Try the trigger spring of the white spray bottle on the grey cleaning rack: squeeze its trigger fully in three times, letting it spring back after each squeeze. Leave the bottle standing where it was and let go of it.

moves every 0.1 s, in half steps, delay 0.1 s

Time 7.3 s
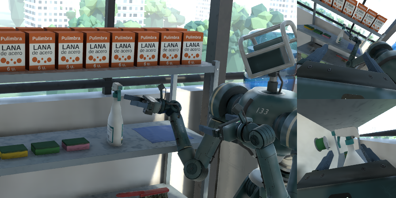C514 R484634762408479467466500594086e560697733 L561621652443507582580480557110e621686606

hold
hold
R472498490
R445496482
R434490479
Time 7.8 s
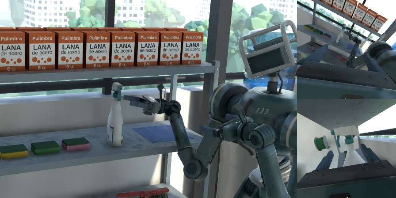C514 R480634760408479467466500594086e558696732 L561621652443507582580480557110e621686606

R442486481e465480489
R457484484e469482489
R471488488e478486493
R484492495
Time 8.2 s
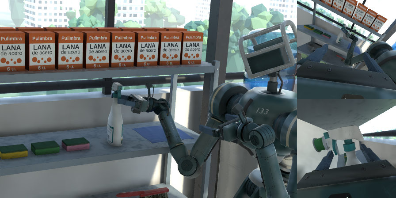C514 R469631757408479467466500594086e551693730 L561621652443507582580480557110e621687605

R492496498
hold
hold
hold
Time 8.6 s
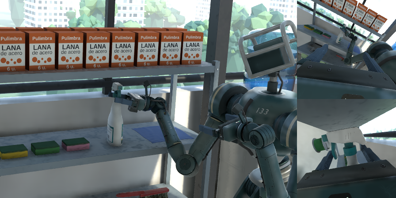C514 R467630756408479467466500594086e551692730 L561621652443507582580480557110e621686605

R500494500
R500490500
hold
hold
hold
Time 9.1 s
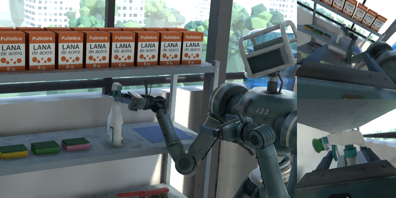C514 R467629756408479467466500594086e550692730 L561621652443507582580480557110e621687605

R500500500500500500460
R500500500500500500460
R500500500500500500460
R500500500500500500467
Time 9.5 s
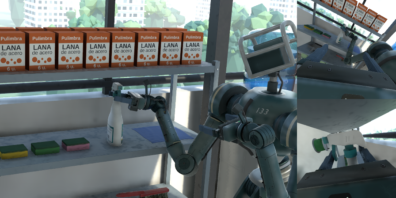C514 R467629756408479467466500594064e550692730 L561621652443507582580480557110e621687605

hold
R500500500
hold
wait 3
R502500499499500498523
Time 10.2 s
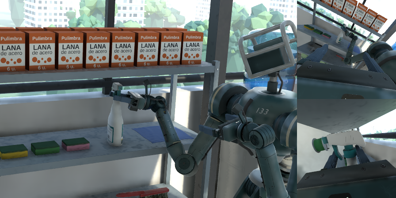C514 R467629756408479467466499594053e550692731 L561621652443507582580480557110e621687605

hold
hold
hold
hold
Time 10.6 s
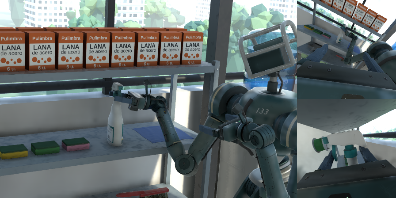C514 R467629756408479467466500594076e550692730 L561621652443507582580480557110e621687605

hold
hold
hold
R500500500500500500464
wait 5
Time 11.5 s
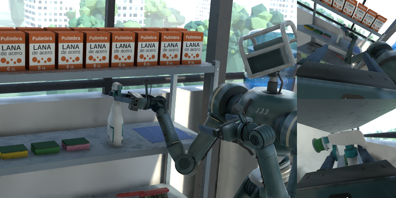C514 R467629756408479467466500594061e550692731 L561621652443507582580480557110e621687605

hold
hold
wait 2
R499500498500500500523
hold
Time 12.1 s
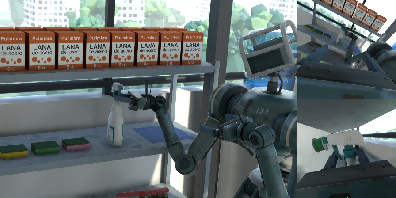C514 R467629756408479467466500594053e550692731 L561621652443507582580480557110e621687605

hold
hold
hold
hold
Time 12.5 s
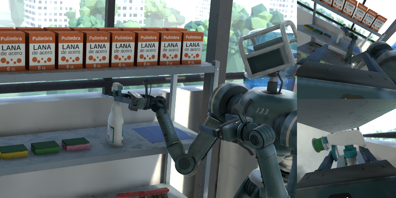C514 R467629756408479467466500594076e550692731 L561621652443507582580480557110e621687605

hold
hold
R500500500500500500464
hold
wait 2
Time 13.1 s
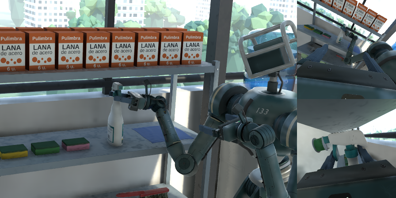C514 R467629756408479467466499594059e550692731 L561621652443507582580480557110e621687605

hold
hold
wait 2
R502500499497500499537
hold
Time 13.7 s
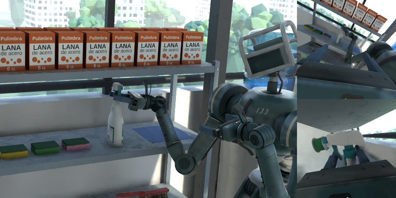C514 R467629756408480467466499594053e550692731 L561621652443507582580480557110e621687605

hold
hold
hold
hold
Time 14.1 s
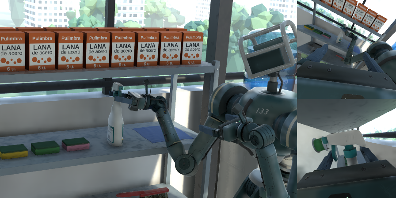C514 R467629756408479467466500594085e550692730 L561621652443507582580480557110e621687605

hold
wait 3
R514506506500500500514
R535514511500498500500
R563522516500492500500
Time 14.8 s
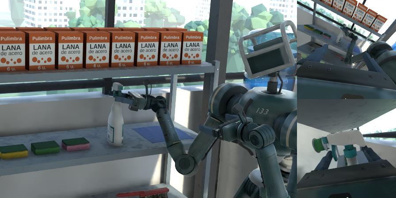C514 R468629756408479467466500594090e550692731 L561621652443507582580480557110e621687605

R585524515500488500500e544526522
R597520507501482502500e545526521
R597516495501478502500e545524521
R581514481500478500500e541518512
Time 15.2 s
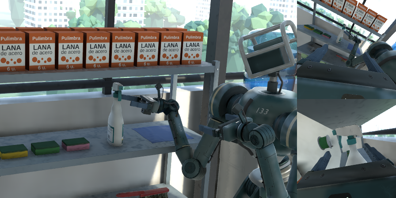C514 R487634759412479458457500590104e562699735 L561621652443507582580480557110e621687605

R561508474500482500500
R534504479500490500500
hold
hold
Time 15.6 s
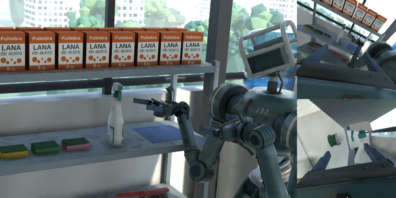C514 R498636755416479450448500586104e567700735 L561621652443507582580480557110e621686605

hold
hold
hold
hold
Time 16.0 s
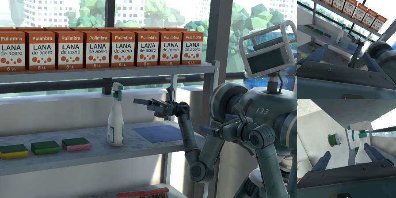C514 R498636755416479449448500586104e566700735 L561621652443507582580480557110e621686606

hold
hold
hold
hold
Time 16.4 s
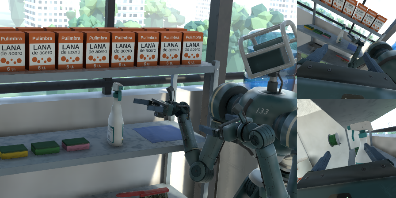C514 R498636755416479449448500586104e566700735 L561621652443507582580480557110e621686605

done
